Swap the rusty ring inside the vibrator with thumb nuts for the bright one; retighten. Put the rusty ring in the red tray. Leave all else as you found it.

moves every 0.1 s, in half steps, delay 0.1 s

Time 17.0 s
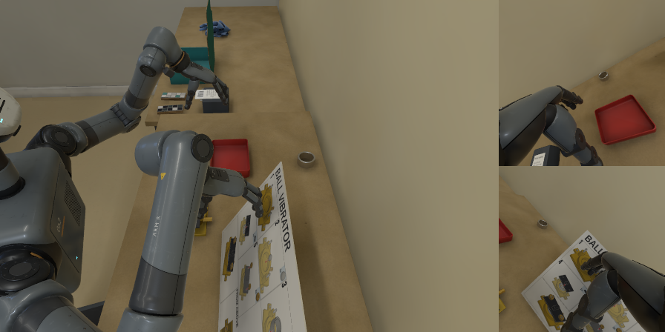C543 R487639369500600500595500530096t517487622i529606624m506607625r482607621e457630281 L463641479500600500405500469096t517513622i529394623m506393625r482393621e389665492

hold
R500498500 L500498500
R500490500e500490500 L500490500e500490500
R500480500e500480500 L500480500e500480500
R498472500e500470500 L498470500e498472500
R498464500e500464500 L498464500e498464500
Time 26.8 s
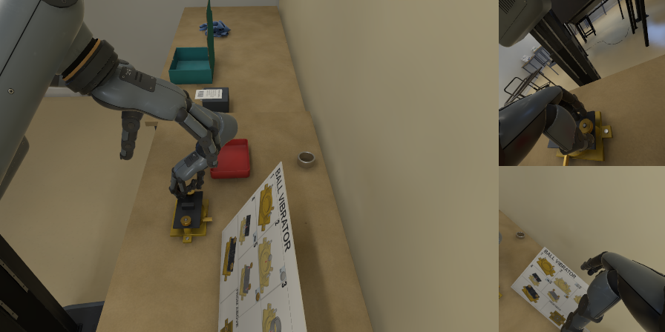C543 R471577343500600500599500513096t517487622i529606623m506607625r482607621e426568262 L455679421500600501587500550027t517475624i525431625m506431625r487460567e402616470

Lt500493498i500504499m500503498r500500498
Lt501487496i500506498m500504497r500500497
Lt502481495i499511498m500509497
Lt501489498i499506499m500504500r500500497
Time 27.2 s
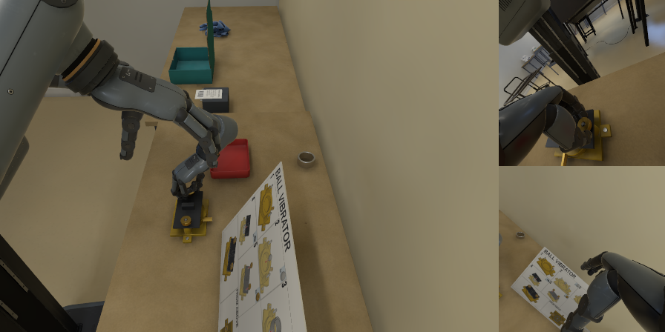C543 R471577343500600500599500513096t517487622i529606623m506607625r482607621e426568262 L455679421500600500587500550021t517471623i525433624m506435623r487460565e402616469

Lt501492498m500502500r500500497
Lt501490497i499507498r500500497
Lm500503499r500500497
L498500500500484500500t502488497r500500497
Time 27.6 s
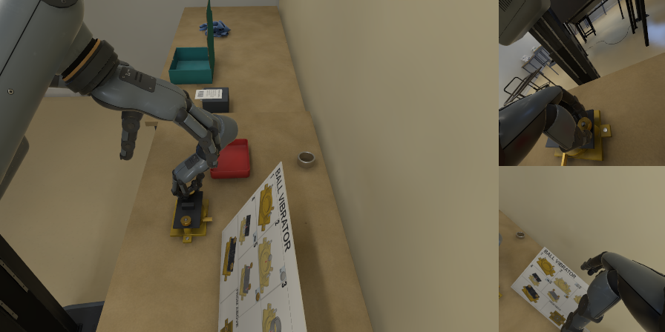C543 R471577343500600500599500513096t517487622i529606623m506607625r482607621e426568262 L455679421500600500587500550021t516471623i525434625m506435624r487460561e402616469

L498500500500454500500
L498500500500426500500m500503499r500499497
L498500500500404500500t503486497i499508498m500504499e433500546
L498498498500394500500t503487497i499507498m500503499
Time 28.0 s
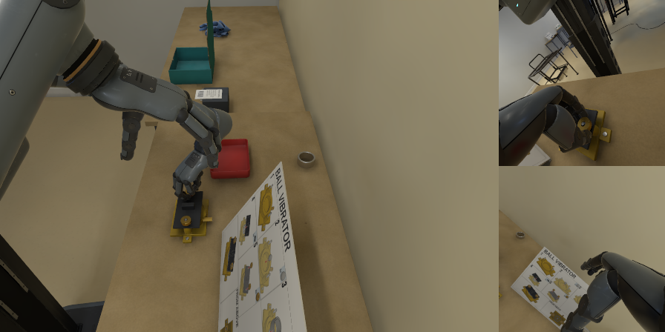C543 R471577343500600501599500513096t517487622i529606623m506607625r482607621e426568262 L455679421500600501551499586020t516471623i525434624m506436623r487459558e393616476

L498498498500390500500t503485496i499508498m500504499r500499499
L500500498500390498500t503483495i499509497m500505498
L500500498500392498500r500499499
L500498498500396498500
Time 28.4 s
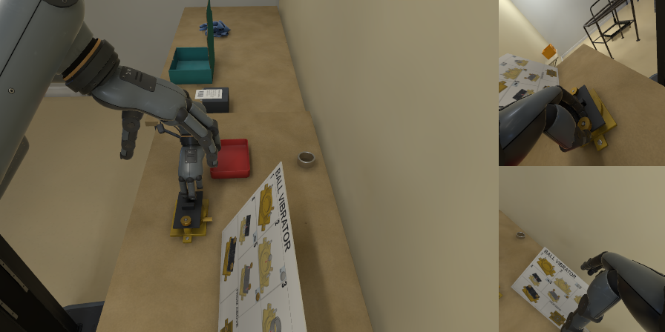C543 R470577343500600500599500513096t517487622i529606623m506607625r482607621e426568262 L455679422499600502471498596020t516471623i525434624m506436623r487458557e374615485

L502498498498398498500t503483495
L502498498498398498500
L504496498500396496500e433584455
L504494500502394496500
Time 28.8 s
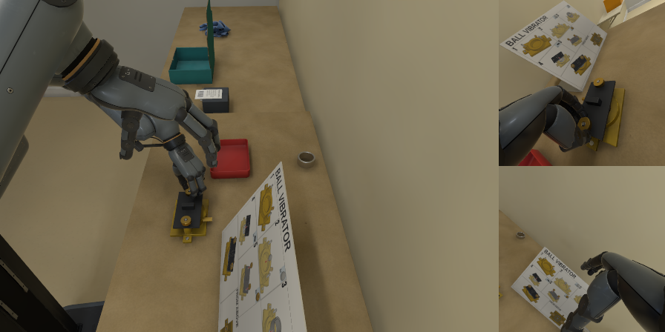C543 R470577343500600500599500513096t517487622i529606623m506607625r482607621e426568262 L454680421499600500408499540020t516471623i525434624m506437623r486458556e359625482

L506494501502390498500
L506494501502392498500
L506494501502406498500
L506494501502426498500t502487497i499506499m500502500
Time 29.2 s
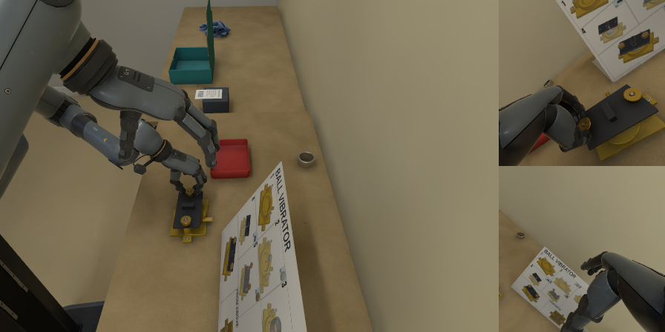C543 R470577343500600500599500513096t517487622i529606623m506607625r482607621e426568262 L454680421499600499403499474019t516472623i525435624m506438623r486458556e354644462

L506494503502458498500t501496499i500502500m500501500
L506494503502494498500t501500500i500499500m500499500
L506496501502532500500t501500500i500498500m500498500
L504498500502564500500t501500499i500496500m500497500
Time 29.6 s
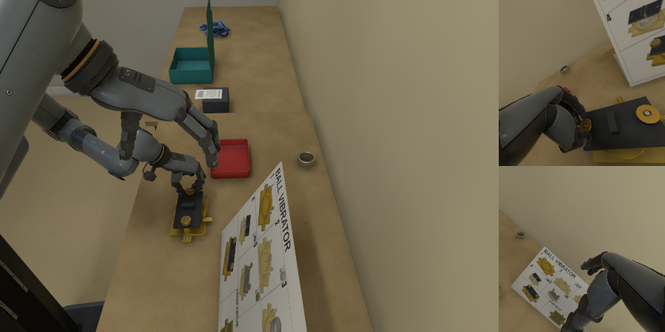C543 R470577343500600501599500513096t517487622i529606623m506607625r482607621e426568262 L455679421500600500404500473025t516476624i525434624m506437623r486458556e355646460

L502498500502590500500t500500499i500496500m500496500e493434587
L500500500502606500500t500501499i500497500m500496500
L500500500500610500500i500499500
L500500498498608500500
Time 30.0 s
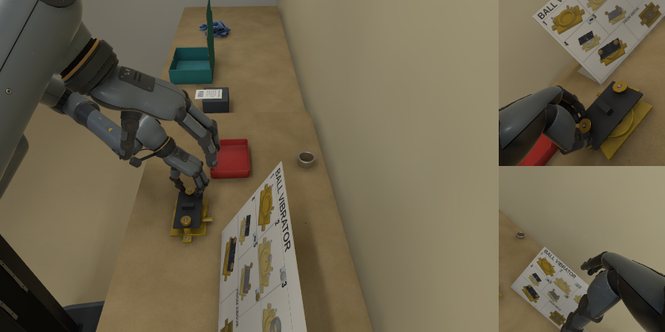C543 R470577343500600500599500513096t517487622i529606623m506607625r482607621e426568262 L454679421499600501408499539029t517477623i526431624m506433623r486458556e357629479

L500500498498604500500t500501500i500499500m500498500r500501504
L500502500500602500500m500497501r500502506e570426533
L500500502500604500500i500498500r500502508
L500498500498606500500m500498501
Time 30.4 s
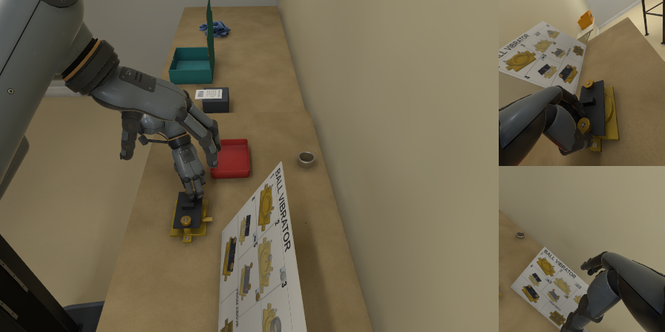C543 R471577343500600500599500513096t517487622i529606623m506607625r482607621e426568262 L455680422500600502470498595032t517478623i526429624m506430624r487460563e372613487

L502496500498608502500r500500504
L502498500498612502500
L500498498498612502500r500500502
L500498498500612500500
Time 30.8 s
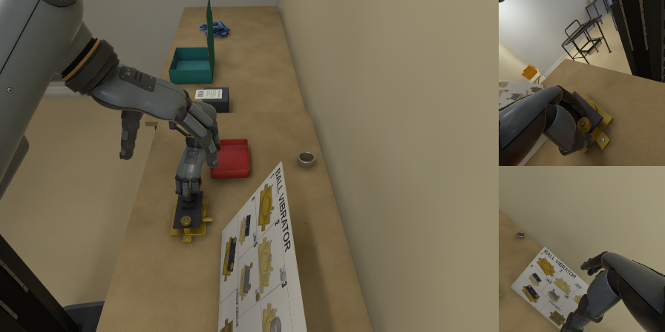C543 R471577343500600500599500513096t517487622i529606623m506607625r482607621e426568262 L455679421500600500550500587032t517478623i526429624m506429624r487460566e390614479

L500498500500602500500t500496500i500503500m500504500
L500498500500584502500
L500498500502554502500m500504500
L502500500502524500500t500497500i500503500m500504500
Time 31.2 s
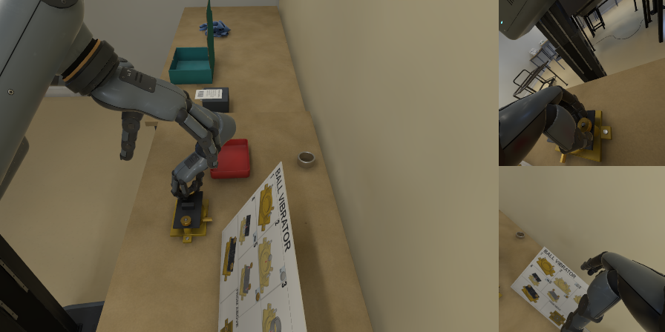C543 R471577343500600500599500513096t517487622i529606623m506607625r482607621e426568262 L455679421500600500585500552026t517474623i526431624m506433624r487460567e402614471

L500500500i500503500m500504500
Lt500497500
Lt500501500i500499500m500499500
Lt501493499i500502500m500502499r500500499
L500500500500490500500t502486497i500505499m500506498r500500497
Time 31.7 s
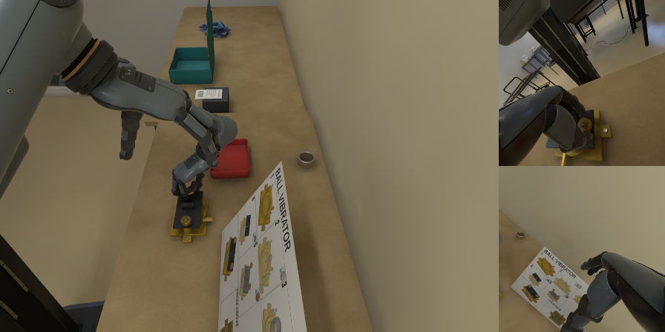C543 R470577343500600500599500513096t517487622i529606623m506607625r482607621e426568262 L455679421500600500587500549024t516474623i525433624m506435624r487460567e403614470

L500500500500464500500t502483495i499508498m500508497
L498500500500434500500r500500497
L498500500500410500500t501486496i499508498m500507498r500500497
L498498500500396500500t501488497i499507498m500506498r500500497
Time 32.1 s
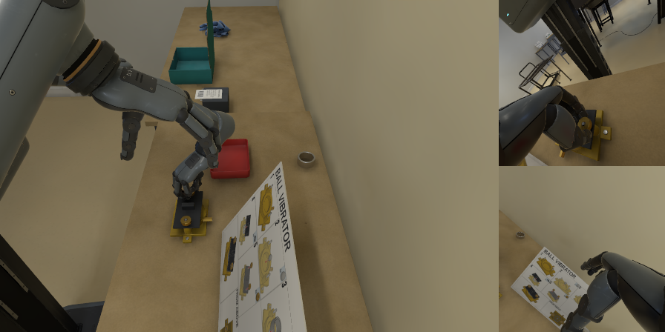C543 R471577343500600500599500513096t517487622i529606623m506607625r482607621e426568262 L455679421500600501564499577020t517471623i525434624m506437624r487460563e394615476

L498498498498390500500t502486496m500507498r500500497e415488551
L498500498498390498500t502483495i499508498m500508497r500500497
L500500500500392498500t503483495
L500498498500396500500r500499498e418508519
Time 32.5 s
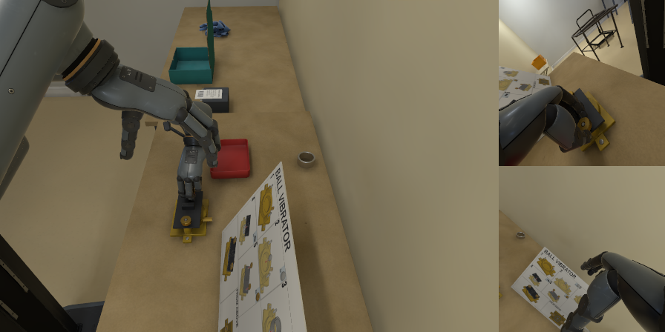C543 R470577343500600501599500513096t517487622i529606623m506607625r482607621e426568262 L455679422499600501477499597019t516471623i525435624m506437624r487460559e376612486

L502498498500398498500r500499498e417536499
L502498498500398498500
L502496500500394498500e427580460
L504496500500392496500r500499499
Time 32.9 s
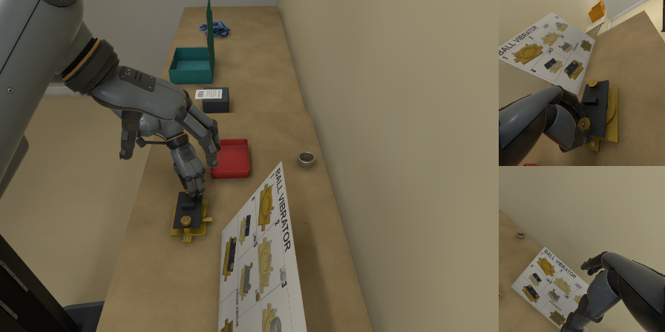C543 R470577343500600500599500513096t517487622i529606623m506607625r482607621e426568262 L454680421498600501421498561019t516472623i525435624m506437624r487459557e360624482

L504494502502388496500
L506494503502390498500
L506494503502402498500
L504494504502418500500t501485496i500506498m500505498r500499500
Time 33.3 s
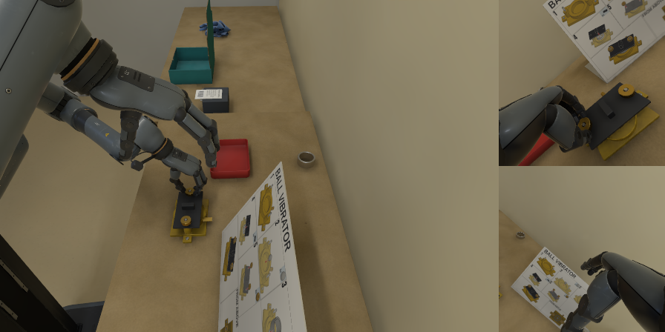C543 R470577343500600500599500513096t517487622i529606623m506607625r482607621e426568262 L454680421499600499401499485019t517473623i525435624m506438624r487458557e354644463

L504494504502452500500t501494499i500502500m500501500
L506494503504486500500t500499500i500499500m500499500r500501500
L504494502504526500500t501500500i500498500m500498500r500501500
L502496502502560500500t501500499i500497500m500497500e491462561
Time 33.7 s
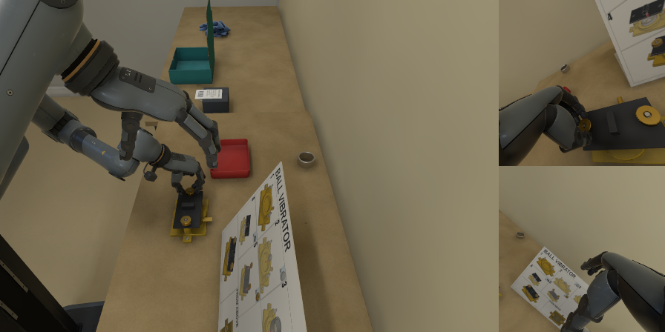C543 R470577343500600500599500513096t517487622i529606623m506607625r482607621e426568262 L454679421500600500408500460023t516476624i525435624m506438624r487458557e355646459

L502498502500586500500t501500499i500496500m500496500
L502500500500602500500t500502499i500495500m500495500
L500502498500608498500i500497500
L500500498500610498500m500498500
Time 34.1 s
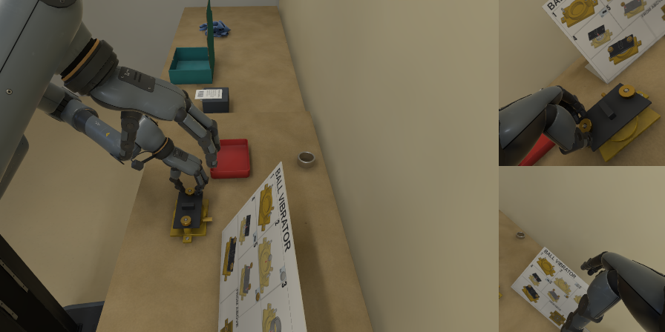C543 R470577343500600500599500513096t517487622i529606623m506607625r482607621e426568262 L454679421499600501403499525029t517477623i526431624m506433624r487458557e356631477

L500500498500606500500m500497500r500501502
L500500502500602500500i500499500r500501505
L500500502500602500500t500500501m500497501r500501505
L500500502498606502500r500501506e577484490
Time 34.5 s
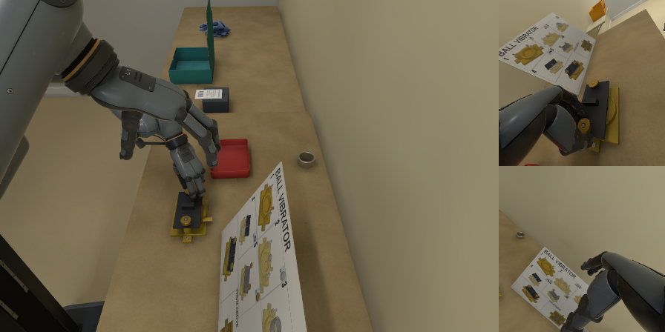C543 R471577343500600500599500513096t517487622i529606623m506607625r482607621e426568262 L455679421500600502457499590032t517478623i526429624m506430624r487459561e371613487

L500498500498610502500r500500505
L500498498498612500500r500500504
L502498498498612500500r500500503
L502498498500612502500
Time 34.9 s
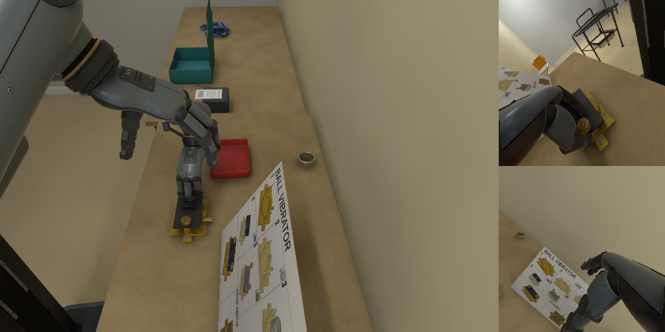C543 R470577343500600500599500513096t517487622i529606623m506607625r482607621e426568262 L455679421501600500527499596033t517478624i526429624m506429625r487460566e389615479

L500498500502604502500t500494500i500503501m500505500
L500498500500590500500
L500498500500562500500t500494500i500504501m500506500
L500498500502530502500t500498500i499506500m500505500
